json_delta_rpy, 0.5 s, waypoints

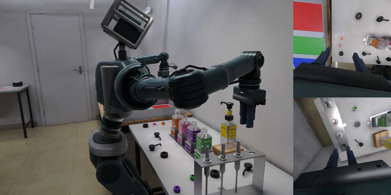R 374 -421 273, 0 0 -100, 11 99 0, 26. L 375 394 274, 1 1 -100, -15 -99 -1, 70. Base. Camera -132 -1010 524, 25 94 -21, 96 -26 -4

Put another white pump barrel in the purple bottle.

{"right": {"position": {"x": 0.2, "y": 0.1, "z": 0.1}, "rotation": {"roll": -0.1, "pitch": 0.0, "yaw": 0.0}}, "left": {"rotation": {"roll": 0.1, "pitch": 0.0, "yaw": -0.4}, "grip": 0.65}, "base": {"forward": -56.8, "left": 0.0, "turn_left": 0.0}}
